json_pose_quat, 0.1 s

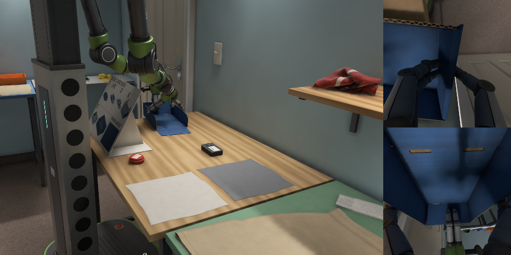R 473 170 58, 9 46 -88, -97 23 2, 126, tips 0 -101 128, 12 102 128, -12 96 133. L 506 322 40, -1 -4 -100, 31 95 -4, 16, tips 0 15 143, 12 -18 146, -12 -18 146. Base. Camera -481 -1243 537, 60 74 -32, 78 -62 3
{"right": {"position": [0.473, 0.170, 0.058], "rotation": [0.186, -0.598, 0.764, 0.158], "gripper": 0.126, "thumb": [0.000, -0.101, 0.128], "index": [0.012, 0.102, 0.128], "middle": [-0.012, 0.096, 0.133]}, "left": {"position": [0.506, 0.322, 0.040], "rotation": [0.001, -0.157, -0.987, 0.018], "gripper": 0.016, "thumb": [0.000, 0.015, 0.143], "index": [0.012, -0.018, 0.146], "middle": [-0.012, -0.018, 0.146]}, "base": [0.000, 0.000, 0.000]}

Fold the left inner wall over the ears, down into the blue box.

{"right": {"position": [0.474, 0.168, 0.054], "rotation": [0.191, -0.599, 0.763, 0.152], "thumb": [0.000, -0.099, 0.130], "index": [0.012, 0.097, 0.132], "middle": [-0.012, 0.094, 0.135]}, "left": {"position": [0.507, 0.324, 0.040], "rotation": [0.007, -0.157, -0.987, 0.041], "gripper": 0.001, "thumb": [0.000, -0.002, 0.135], "index": [0.012, 0.000, 0.139], "middle": [-0.012, -0.001, 0.140]}}
